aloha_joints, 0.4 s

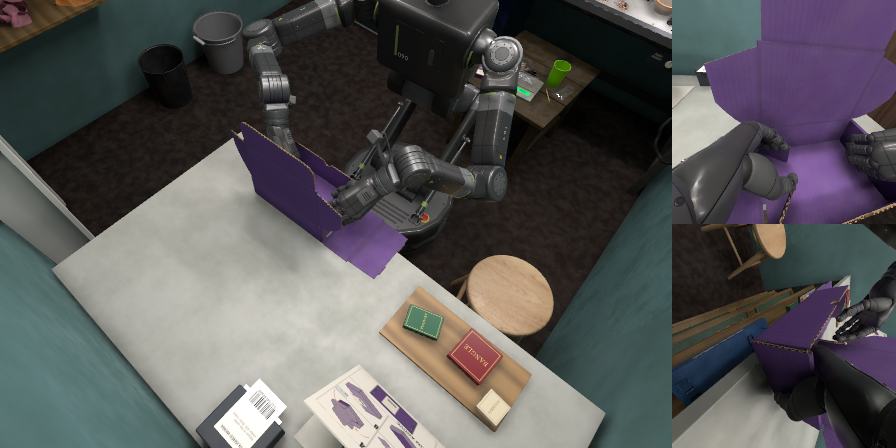R joints 81 35 -65 93 69 -65 -55, 622 -107 881, 63 -17 -76, -3 97 -25, 3, tips 15 38 123, 20 58 124, 4 56 123, -12 52 120, -27 57 109. L joints 60 26 -28 96 54 -74 52, 615 84 932, 1 -67 -74, -100 -1 -1, 42, tips 16 -28 125, 21 -81 127, 4 -88 125, -12 -98 122, -28 -98 105. Torso joints 190. Base. Camera 1083 430 1804, -41 -29 -86, -61 80 2
[1.053, 0.451, -0.491, 1.672, 0.947, -1.294, 0.910, 0.44, 0.016, -0.028, 0.125, 0.021, -0.081, 0.127, 0.004, -0.088, 0.125, -0.012, -0.098, 0.122, -0.028, -0.098, 0.105, 1.422, 0.608, -1.128, 1.626, 1.197, -1.136, -0.969, 0.03, 0.015, 0.038, 0.123, 0.020, 0.058, 0.124, 0.004, 0.056, 0.123, -0.012, 0.052, 0.120, -0.027, 0.057, 0.109, 0.190, 0.000, 0.000, 0.000]

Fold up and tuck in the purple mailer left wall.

[1.044, 0.559, -0.380, 1.777, 1.033, -1.361, 0.956, 0.67, 0.015, -0.005, 0.124, 0.021, -0.088, 0.125, 0.004, -0.089, 0.126, -0.012, -0.090, 0.122, -0.028, -0.091, 0.108, 1.420, 0.605, -1.135, 1.621, 1.198, -1.144, -0.970, 0.00, 0.014, 0.074, 0.102, 0.020, 0.037, 0.114, 0.005, 0.050, 0.121, -0.011, 0.050, 0.119, -0.027, 0.057, 0.109, 0.190, 0.000, 0.000, 0.001]
